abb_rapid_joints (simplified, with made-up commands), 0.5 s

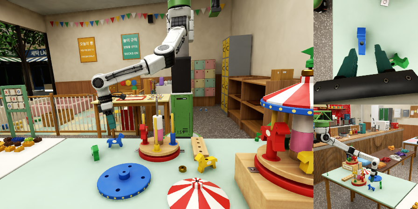R joints 7 57 89 60 -61 -83 -1, 704 -348 125, -5 14 -99, 93 37 0, 40. Torso joints 608. Base. Camera 1475 7 382, -97 -15 -20, -15 99 -5
MoveAbsJ [6.5,57.4,88.9,59.6,-60.8,-83.4,-1.2], v10, fine, tool0;
g_MoveTo 40.0;
Set_torso [607.9];
Set_base [0.0,0.0,0.0];

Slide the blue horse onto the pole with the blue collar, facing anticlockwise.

MoveAbsJ [13.7,56.5,88.1,51.8,-60.1,-79.2,10.2], v100, fine, tool0;
